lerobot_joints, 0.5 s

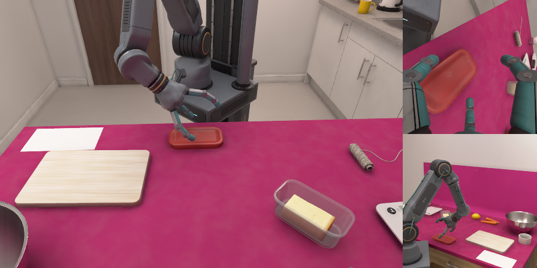R joints -19 28 129 30 66 -113, 289 247 79, -49 49 -72, 36 87 34, 125, tips 0 -71 147, 61 35 147, -61 35 147. Torso joints 542. Camera 820 740 541, -60 -55 -58, -67 74 0
{"j1.pos": -19.4, "j2.pos": 28.0, "j3.pos": 129.3, "j4.pos": 30.2, "j5.pos": 66.2, "j6.pos": -113.2, "grip.pos": 88, "thumb_x.pos": 0.0, "thumb_y.pos": -71.2, "thumb_z.pos": 147.0, "index_x.pos": 61.4, "index_y.pos": 35.2, "index_z.pos": 146.9, "middle_x.pos": -60.6, "middle_y.pos": 35.0, "middle_z.pos": 146.6, "t1.pos": 542.4}

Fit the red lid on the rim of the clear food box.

{"j1.pos": -20.3, "j2.pos": 33.2, "j3.pos": 130.5, "j4.pos": 36.4, "j5.pos": 61.4, "j6.pos": -117.9, "grip.pos": 90, "thumb_x.pos": 0.0, "thumb_y.pos": -72.1, "thumb_z.pos": 147.0, "index_x.pos": 62.4, "index_y.pos": 36.2, "index_z.pos": 146.9, "middle_x.pos": -62.6, "middle_y.pos": 36.0, "middle_z.pos": 146.6, "t1.pos": 542.5}
